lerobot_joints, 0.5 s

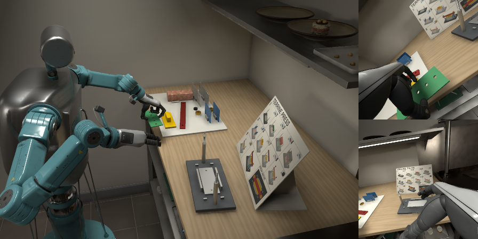R joints -4 71 43 132 92 -66 66, 420 -302 270, 20 74 -65, 97 -26 0, 96, tips 15 -12 123, 24 105 124, 6 106 125. L joints 69 33 -61 128 37 -115 82, 462 139 103, 0 0 -100, -97 -24 0, 32, tips 15 -14 111, 16 -79 111, 6 -45 63. Torso joints 287. Base. Camera 471 -1258 893, 7 87 -50, 100 -9 0
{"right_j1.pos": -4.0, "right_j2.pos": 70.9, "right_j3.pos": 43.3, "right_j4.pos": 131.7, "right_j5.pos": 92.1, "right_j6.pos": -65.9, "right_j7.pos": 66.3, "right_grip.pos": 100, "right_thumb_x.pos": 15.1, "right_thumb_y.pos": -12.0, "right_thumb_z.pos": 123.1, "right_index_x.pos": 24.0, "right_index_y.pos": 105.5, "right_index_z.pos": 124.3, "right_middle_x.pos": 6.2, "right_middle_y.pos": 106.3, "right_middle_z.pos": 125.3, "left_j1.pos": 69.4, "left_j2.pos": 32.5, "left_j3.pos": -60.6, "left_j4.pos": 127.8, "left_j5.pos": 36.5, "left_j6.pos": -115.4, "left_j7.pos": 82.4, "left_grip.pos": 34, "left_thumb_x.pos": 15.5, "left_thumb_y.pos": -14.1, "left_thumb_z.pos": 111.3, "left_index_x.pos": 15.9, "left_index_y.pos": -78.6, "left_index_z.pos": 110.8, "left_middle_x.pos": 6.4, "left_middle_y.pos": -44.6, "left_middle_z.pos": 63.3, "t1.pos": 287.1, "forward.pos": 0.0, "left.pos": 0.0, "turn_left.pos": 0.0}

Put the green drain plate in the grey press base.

{"right_j1.pos": -4.0, "right_j2.pos": 70.9, "right_j3.pos": 43.4, "right_j4.pos": 131.8, "right_j5.pos": 92.1, "right_j6.pos": -66.0, "right_j7.pos": 66.3, "right_grip.pos": 100, "right_thumb_x.pos": 15.0, "right_thumb_y.pos": -12.0, "right_thumb_z.pos": 123.1, "right_index_x.pos": 24.1, "right_index_y.pos": 105.5, "right_index_z.pos": 124.3, "right_middle_x.pos": 6.1, "right_middle_y.pos": 106.3, "right_middle_z.pos": 125.3, "left_j1.pos": 79.5, "left_j2.pos": 22.2, "left_j3.pos": -77.2, "left_j4.pos": 125.8, "left_j5.pos": 41.3, "left_j6.pos": -114.9, "left_j7.pos": 99.9, "left_grip.pos": 18, "left_thumb_x.pos": 16.1, "left_thumb_y.pos": -25.1, "left_thumb_z.pos": 109.3, "left_index_x.pos": 17.3, "left_index_y.pos": -67.7, "left_index_z.pos": 107.9, "left_middle_x.pos": 6.4, "left_middle_y.pos": -44.6, "left_middle_z.pos": 63.2, "t1.pos": 286.7, "forward.pos": 0.0, "left.pos": 0.0, "turn_left.pos": 0.0}
